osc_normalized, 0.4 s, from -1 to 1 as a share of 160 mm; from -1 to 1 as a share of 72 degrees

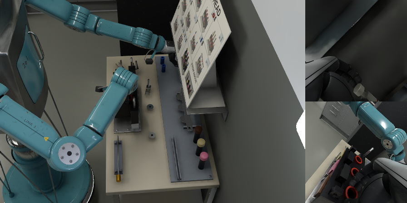R 448 -35 135, 0 0 -100, 21 98 0, 25, tips 15 25 124, 24 64 125, 7 65 125. L 692 149 107, 43 0 -90, -90 1 -43, 35, tips 15 -22 124, 24 -72 126, 7 -72 125. Base. Camera 447 -846 1075, 7 64 -77, 100 -9 2

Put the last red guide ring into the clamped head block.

[0.000, 0.000, 0.000, 0.000, 0.000, 0.000, 0.40, -0.001, -0.065, 0.013, -0.004, 0.032, 0.007, 0.005, 0.044, 0.010, 0.002, -0.004, -0.005, 0.000, 0.000, 0.000, 0.56, 0.001, -0.022, 0.000, 0.000, 0.048, 0.000, 0.000, 0.038, 0.000, 0.000, 0.000, 0.000]
